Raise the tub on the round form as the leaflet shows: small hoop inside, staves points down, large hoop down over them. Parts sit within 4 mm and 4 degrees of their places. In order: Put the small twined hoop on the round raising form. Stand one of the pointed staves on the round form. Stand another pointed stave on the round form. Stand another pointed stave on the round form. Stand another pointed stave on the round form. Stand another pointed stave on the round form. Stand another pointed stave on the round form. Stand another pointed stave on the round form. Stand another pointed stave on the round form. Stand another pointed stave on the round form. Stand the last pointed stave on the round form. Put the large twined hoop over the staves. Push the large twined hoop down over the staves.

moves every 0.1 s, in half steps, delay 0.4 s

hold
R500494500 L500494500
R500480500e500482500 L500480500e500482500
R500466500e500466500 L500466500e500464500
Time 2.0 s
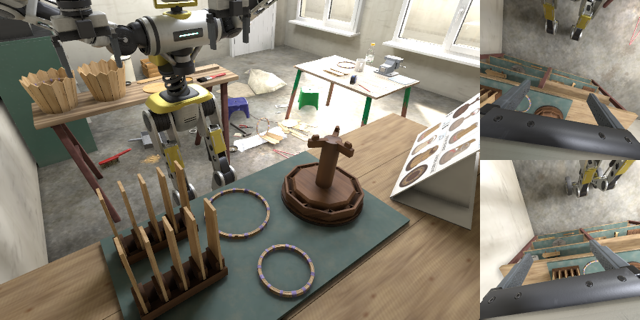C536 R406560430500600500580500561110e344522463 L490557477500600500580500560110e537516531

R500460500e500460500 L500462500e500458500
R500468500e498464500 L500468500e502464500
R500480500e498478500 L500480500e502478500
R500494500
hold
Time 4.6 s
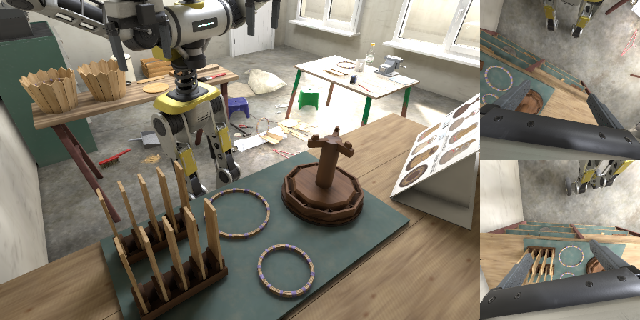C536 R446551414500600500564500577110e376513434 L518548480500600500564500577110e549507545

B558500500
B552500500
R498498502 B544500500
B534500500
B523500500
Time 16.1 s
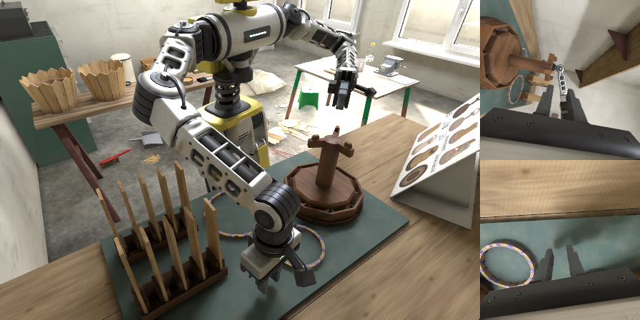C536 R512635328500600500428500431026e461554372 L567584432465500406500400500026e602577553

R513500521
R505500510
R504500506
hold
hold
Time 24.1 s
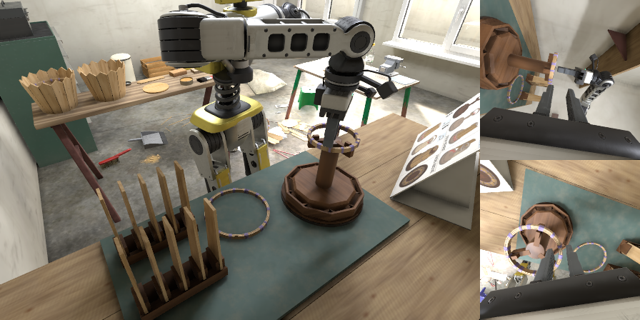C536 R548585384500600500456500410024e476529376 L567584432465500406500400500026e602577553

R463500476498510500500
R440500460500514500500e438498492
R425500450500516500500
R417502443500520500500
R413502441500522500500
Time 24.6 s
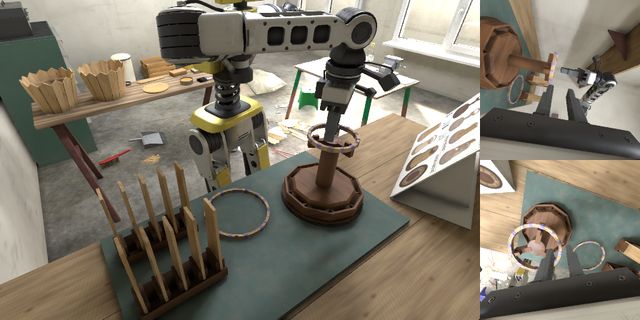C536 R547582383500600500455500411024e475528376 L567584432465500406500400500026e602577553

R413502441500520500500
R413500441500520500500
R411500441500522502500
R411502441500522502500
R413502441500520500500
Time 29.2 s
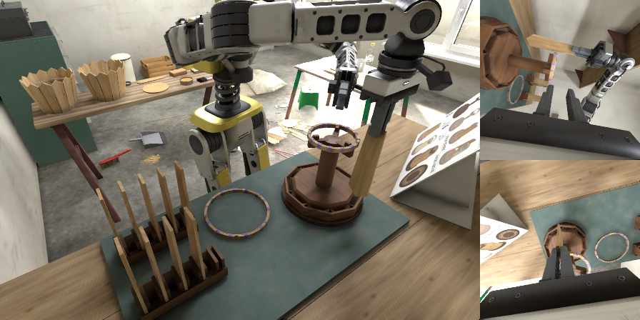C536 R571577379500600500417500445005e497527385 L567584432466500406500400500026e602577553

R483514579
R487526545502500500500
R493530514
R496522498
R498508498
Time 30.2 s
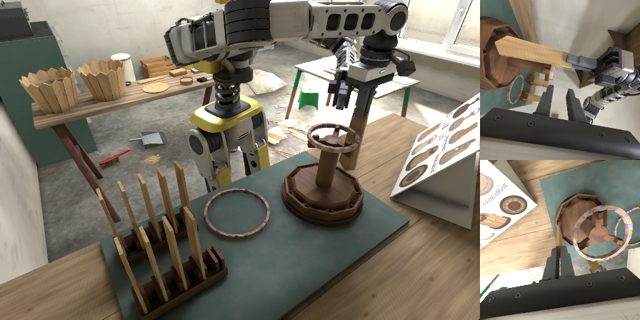C536 R573583409500600500417500445005e503526389 L567584432465500406500400500026e602577553

R496526498502500498500
R498524498
R500520498500500498500
R502514502
R502508502500500500510
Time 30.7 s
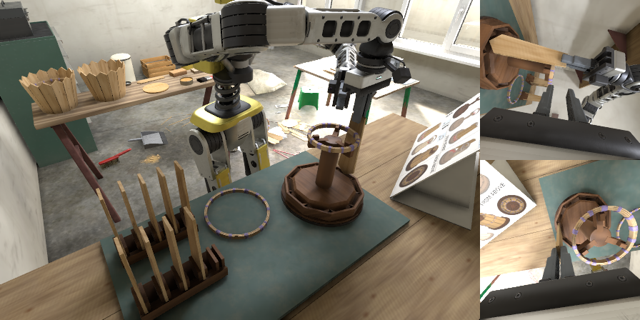C536 R572587408502600501417503444005e502527388 L567584432465500406500400500026e602577553

R502504502500500500509
R500500500
R498490500
R496480498
R490484493
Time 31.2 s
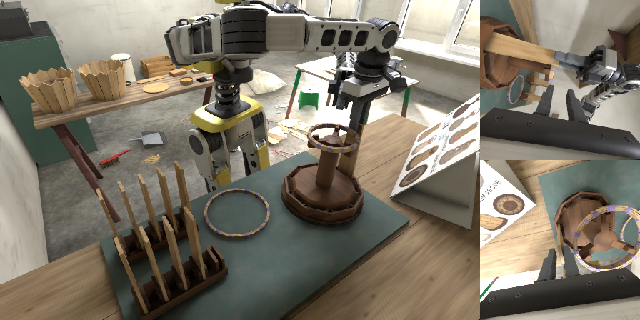C536 R572591408503600502417503445015e501529387 L567584432465500406500400500026e602577553

R485494489e482490493
R485498489
R488500491
R492500496
R494500496
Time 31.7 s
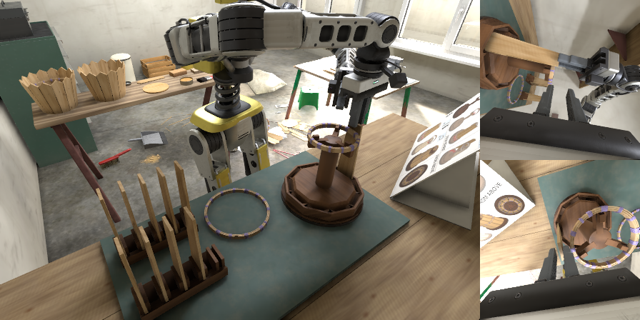C536 R570588408503600502417503444014e500528386 L567584432465500406500400500026e602577553

R496494498
R498488498500500500510
R500474500
R502466502
R504476502
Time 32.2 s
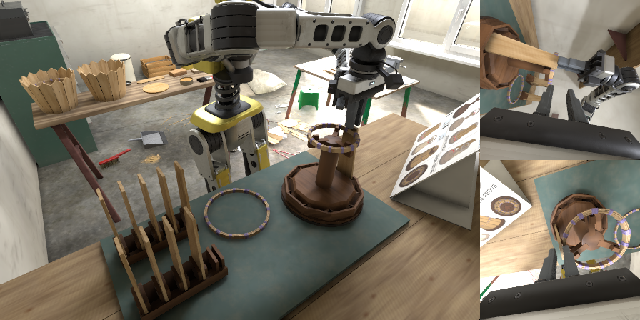C536 R568588406503600502417503445014e497527385 L567584432465500406500400500026e602577553

R502492502
hold
hold
hold
hold
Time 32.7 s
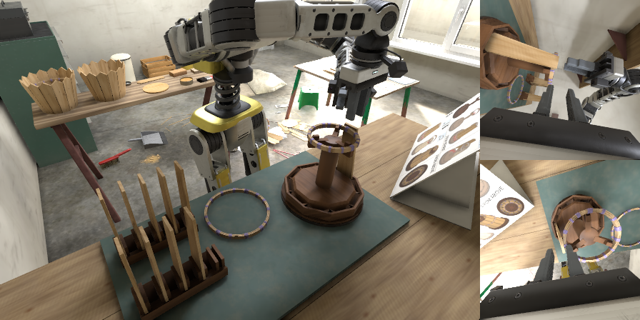C536 R568582406503600502417503445024e497525386 L567584432465500406500400500026e602577553

R483500487
R464500472
R443500455
R427502444
R418502435500500502500
R414502433
R412502433e409506483
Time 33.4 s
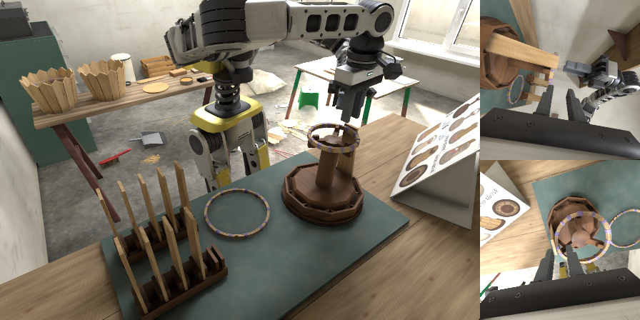C536 R563582402503600502417503444024e493525383 L567584432465500406500400500026e602577553

R414502435
R414500435
R414500433498500502500
R414500433
R414502435
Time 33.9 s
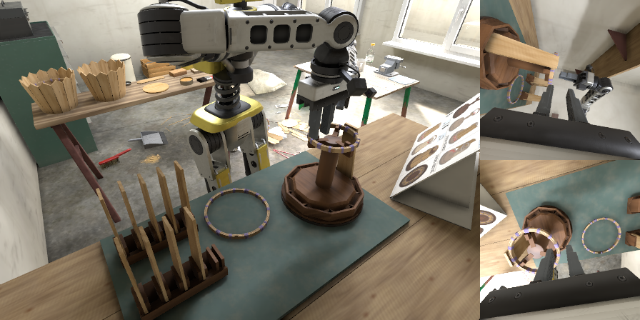C536 R539582384503600502417503445024e469527376 L567584432465500406500400500026e602577553

R414502435500500502500
R414502433
R414500433498500502500e443514517
R414500433
R414500435
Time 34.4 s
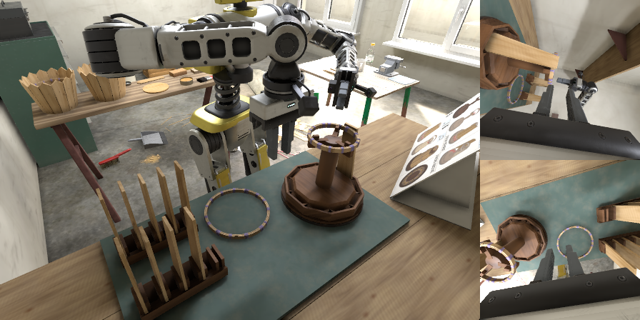C536 R515582366502600501417502445024e445533376 L567584432465500406500400500026e602577553

R416502435500500502500
R418506435
R421512439
R444530457498500502500
R469546476
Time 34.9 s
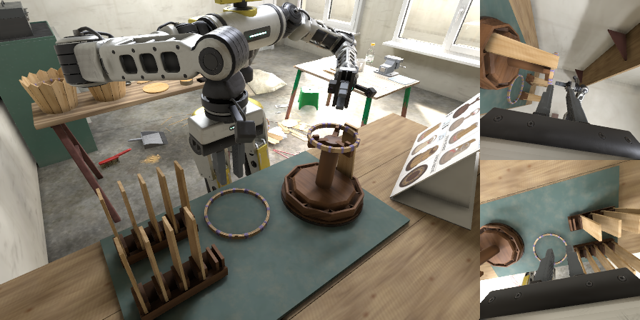C536 R491583347502600500417502444024e429539380 L567584432465500406500400500026e602577553

R487548489
R496540496
R502524500
hold
hold
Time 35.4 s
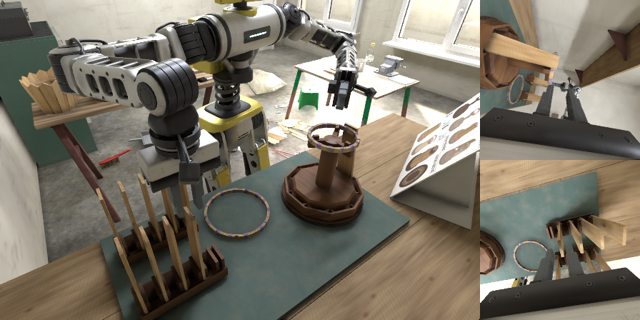C536 R476590336500600500417500444024e423543383 L567584432465500406500400500026e602577553

hold
hold
R500498500500500500476
hold
R500500500
hold
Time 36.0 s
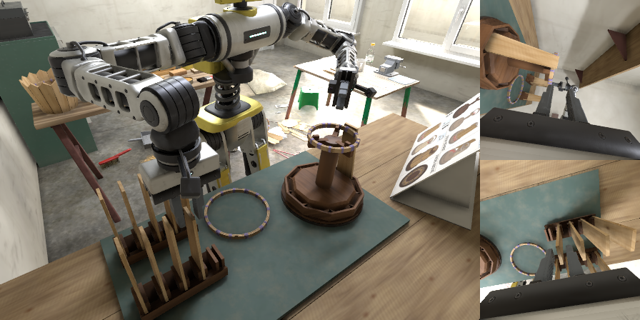C536 R476595336500600500417500444024e422545384 L567584432465500406500400500026e602577553

R500498500
R500482500
R500460500
R502438500
R508426502500502500500
R537438514500508500500e525472489
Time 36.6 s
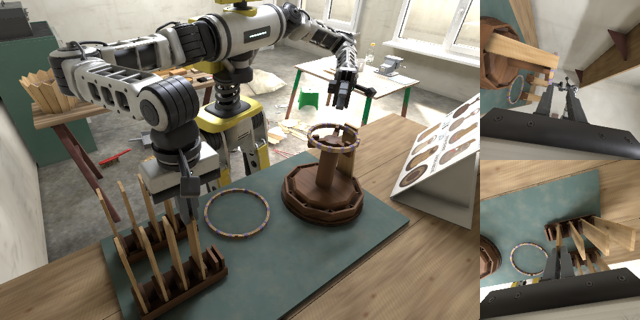C536 R476594336500600500417500444005e422544384 L567584432465500406500400500026e602577553

R569460524500512500500e537468484
R586480531500514502500e551470479
R594496534502516500500e553474481
R598500536500518498500
R600502536500518500500
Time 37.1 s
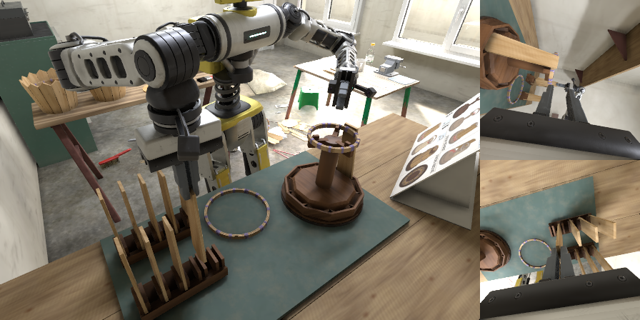C536 R480579337501600500415500447005e425540382 L567584432465500406500400500026e602577553

R600502536500518500500 L500500500
R598500534500518498500
R598500534500518498500
R598500536500518500500
R598500538500516500500
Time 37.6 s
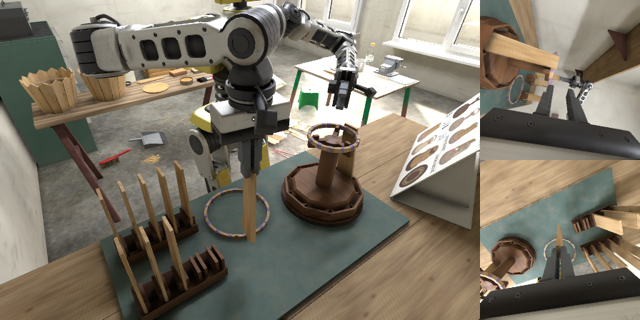C536 R505577346500600500408499460005e441533377 L567584432465500406500400500026e602577553

R596500540500516498500e582480509
R594502543500518498500e583484513
R591498547500518500500
R589500553500518500500
R587500557500516498500
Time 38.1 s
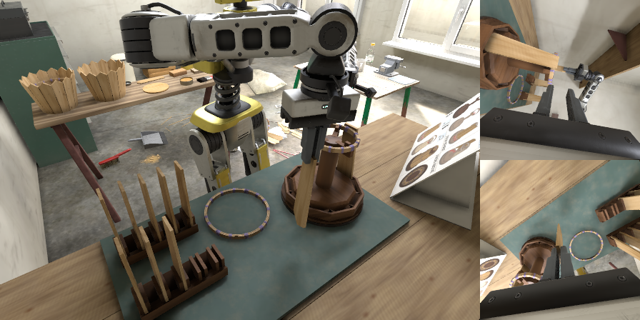C536 R533577356499600500403499476005e464529375 L567584431466500406500400500026e602577553

R585500561500516498500
R580500565500516500500
R570500574498512500500
R557500583498508498500
R539504580500506498500
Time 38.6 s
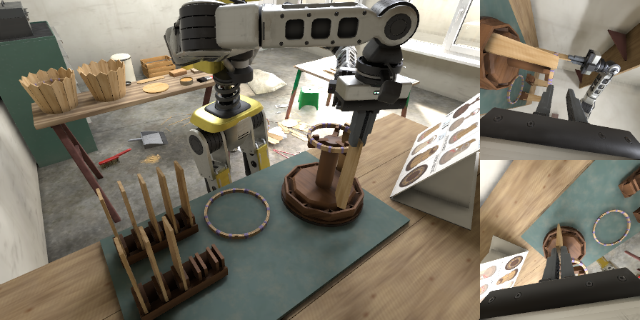C536 R558577370500600500400500493005e487526380 L567584431466500406500400500026e602577553

R524514570
R510526543
R499528516
R496518500
hold
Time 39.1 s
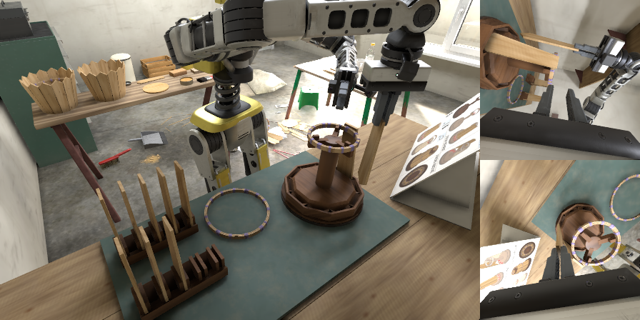C536 R575577390500600499400500504005e503525389 L567584432465500406500400500026e602577553

R500502500
hold
R500502500500500498500
R496508500
R494518500500500498500
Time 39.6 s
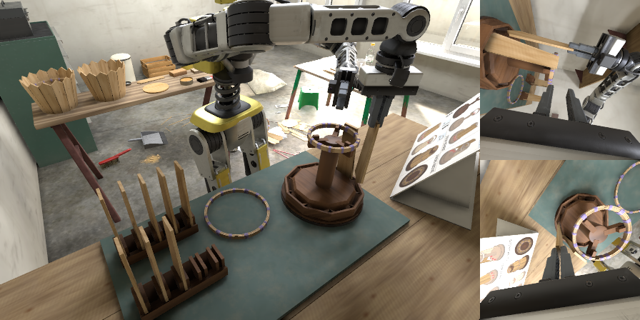C536 R576582396500600500400500504005e504527390 L567584432465500406500400500026e602577553

R494524500500500498500
R494526500500500496500
R498524500
R500520500
R502514500
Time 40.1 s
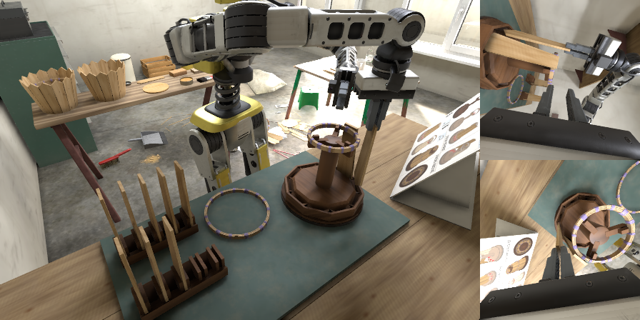C536 R576585396502600500400502504005e503528388 L567584432465500406500400500026e602577553

R502508500500500500510
R502502500500500500509
hold
R500500500
hold
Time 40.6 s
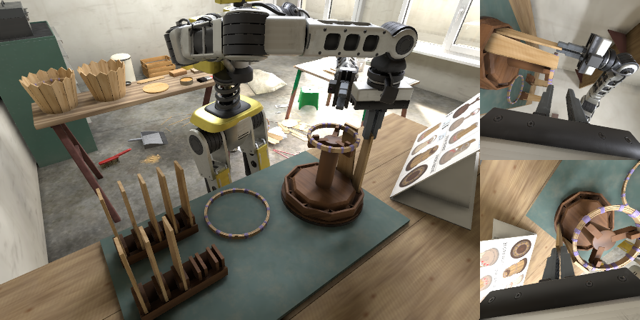C536 R575590396503600500400503504005e502530387 L567584432465500406500400500026e602577553

R498490500
R498480500e496482504
R490484501
R480494501
R480500499
R486500499
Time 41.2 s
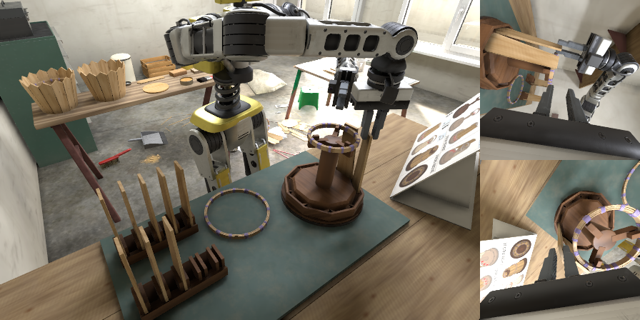C536 R575590396503600500400503504014e502530387 L567584431465500406500400500026e602577553

R492500502
R494498502
R494494500
R496488500500500500510
R500474500
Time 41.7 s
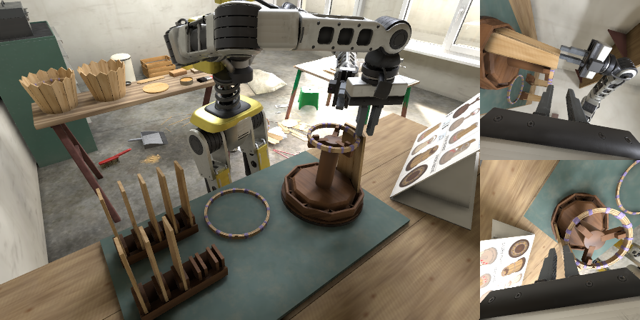C536 R571588396504600500400504504014e498528385 L567584431465500406500400500026e602577553

R504466500
R504476500
hold
hold
R500500500
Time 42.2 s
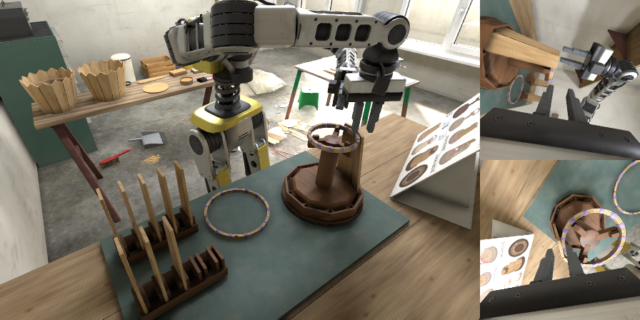C536 R570585396503600500400503504024e497526385 L567584431465500406500400500026e602577553

R498500498
R485500489500496500500
R465500478500494500500
R442500465500490500500
R425502452500486500500
R415502445500486502500
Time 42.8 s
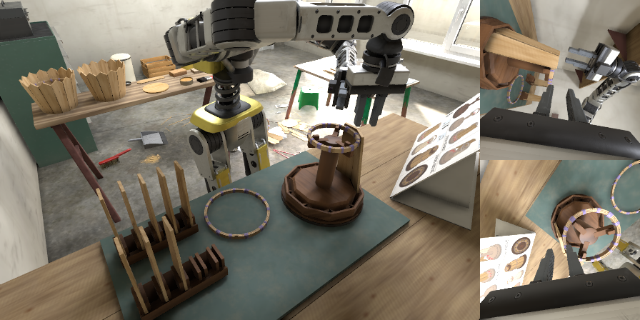C536 R571582396503600500400503504024e497525386 L567584432465500406500400500026e602577553

R413502443500486502500
R411500445500484502500
R411500445500484502500
R413502443500484502500
R411502443500484502500
